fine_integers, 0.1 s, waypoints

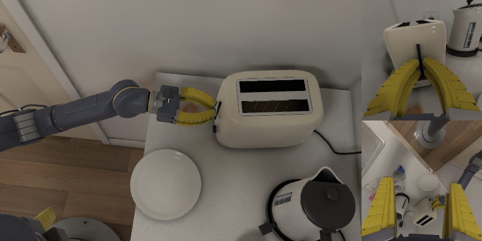R 339 -137 430, 0 0 -100, 0 100 0, 110. L 772 27 110, 76 -63 -12, -64 -77 0, 8. Camera 492 -231 988, 20 30 -93, 83 -56 -1
33856,-13689,43028,-18,-31410,-24,11012,77193,2738,10980,19416,-7069,17218,771

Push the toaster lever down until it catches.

33873,-13685,43022,-17,-31408,-23,11014,77204,2758,10897,19444,-7072,17196,828
